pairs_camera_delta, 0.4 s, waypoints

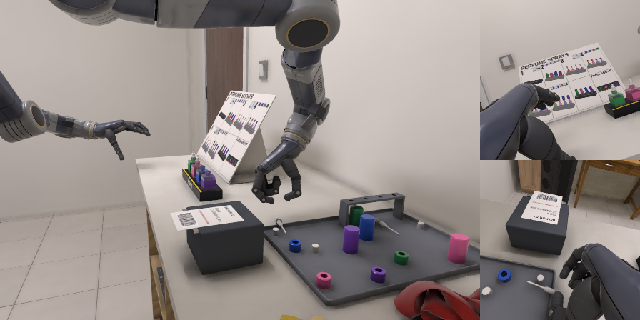R 84 93 694, 14 98 -17, -98 12 -12, 11, tips 17 29 106, 18 65 108, 7 43 74, -10 40 66, -21 39 60. L -365 -52 1130, 73 69 1, -68 72 -16, 96, tips 15 12 123, 21 -106 124, 4 -106 125, -13 -107 122, -28 -104 102. Base. Camera 1149, 1 -97 -24

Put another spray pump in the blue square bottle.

R: position x=+0 y=+4 z=+1 rotation rx=+0.0 ry=-0.1 rz=-0.3 grip=+1 thumb thumb_x=+0 thumb_y=-1 thumb_z=+0 index index_x=+0 index_y=+0 index_z=+0 middle middle_x=+0 middle_y=+0 middle_z=+0 ring ring_x=+0 ring_y=+0 ring_z=+0 little little_x=+1 little_y=+0 little_z=-1 | L: position x=-1 y=+0 z=+0 | base forward=+0 left=+0 turn_left=+0.0
